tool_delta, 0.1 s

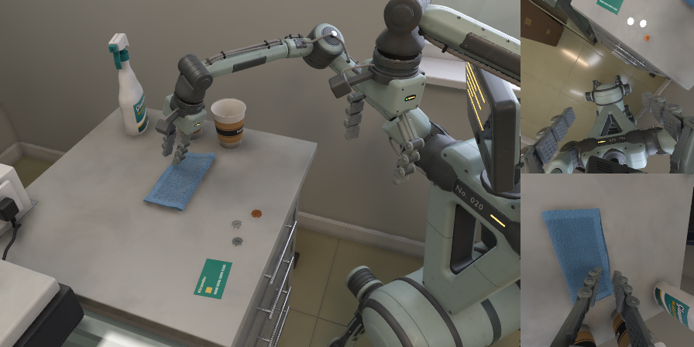R -210 628 804, -33 94 13, -72 -34 61, 23. L 187 434 544, 0 100 0, -43 0 90, 116. Camera 690, 0 65 76, 100 0 0

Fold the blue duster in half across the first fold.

R484501494508494529500
